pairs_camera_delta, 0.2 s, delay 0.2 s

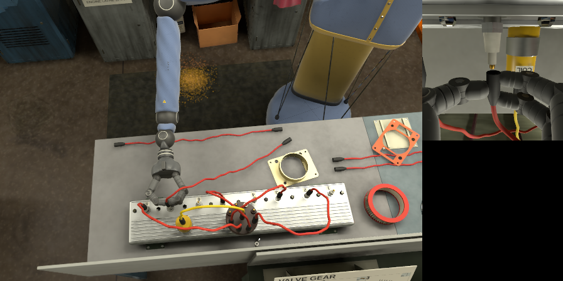R -156 233 1221, 9 90 -42, 99 -12 -4, 9, tips 0 -15 156, 15 16 159, -15 16 159. Base. Camera 1350, -3 -41 -91

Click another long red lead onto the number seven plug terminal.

position x=-1 y=+6 z=+17 rotation rx=+0.1 ry=+0.2 rz=-0.1 grip=-9 thumb thumb_x=+0 thumb_y=+19 thumb_z=-12 index index_x=+0 index_y=-19 index_z=-11 middle middle_x=+0 middle_y=-19 middle_z=-11
